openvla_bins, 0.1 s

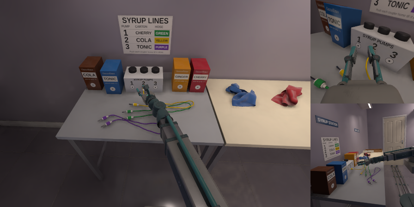R -91 -93 929, -49 -55 67, 85 -49 21, 30. Base. Head 2 44. Camera 1523, 0 -72 -70

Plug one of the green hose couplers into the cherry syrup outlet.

128 132 125 125 123 113 81 128 128 128 128 128
